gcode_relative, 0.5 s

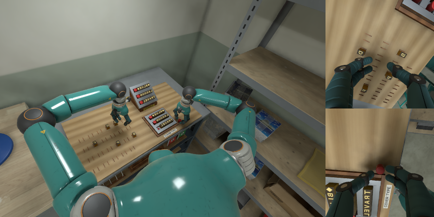R 424 -266 894, 0 0 -100, -92 -40 0, 24, tips 0 -21 145, 12 21 146, -12 20 146. L 468 89 951, 0 -1 -100, -80 -60 1, 32, tips 0 25 145, 12 -24 146, -12 -24 147. Base. Camera -44 157 1657, 57 -34 -75, -38 -92 14

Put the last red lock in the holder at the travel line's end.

T1 G91 G1 X-0.4 Y0.0 Z-5.8 A0.0 B0.0 C0.0 S10.9
T1 M100 (thumb) 0.0 4.3 1.6
T1 M100 (index) 0.0 -5.8 0.9
T1 M100 (middle) 0.0 -6.2 0.9
T2 G91 G1 X0.0 Y0.0 Z0.0 A0.0 B0.0 C0.0 S31.6
